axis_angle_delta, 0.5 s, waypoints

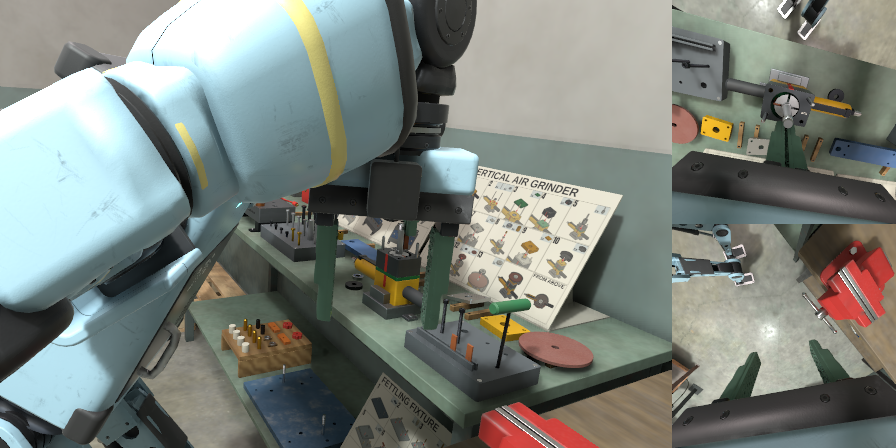R 344 -382 258, -1 -1 -100, 100 0 -1, 68. L 445 239 167, 0 0 -100, -50 86 0, 2. Base. Camera 314 -738 407, -2 97 -24, 100 3 7

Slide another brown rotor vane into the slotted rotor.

right position: 0.1 0.0 0.0; rotation: 0.57 -0.67 0.48 0.5
left position: 0.0 0.0 -0.4; rotation: 0.52 -0.83 0.21 0.5; gripper: 0.0
base: 0.0 0.1 0.0
